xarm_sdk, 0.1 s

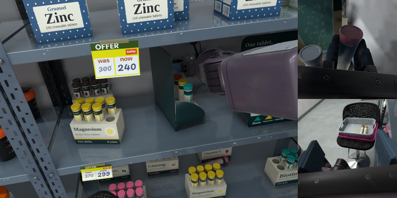R 328 -21 162, -28 96 -7, 96 28 4, 94. L 759 396 163, 21 98 -4, 97 -22 -13, 28. Camera -102 579 555, 85 -8 -52, -14 -99 -8
right.set_servo_cartesian([327.9, -20.9, 162.0, 149.2, -85.3, 137.0])
right.set_gripper_position(850)
left.set_servo_cartesian([759.4, 396.2, 163.1, -108.8, -82.2, 6.4])
left.set_gripper_position(251)

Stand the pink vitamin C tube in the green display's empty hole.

right.set_servo_cartesian([327.9, -21.0, 162.1, 149.3, -85.3, 136.9])
left.set_servo_cartesian([756.9, 397.0, 155.5, -112.3, -83.1, 9.8])
left.set_gripper_position(1)
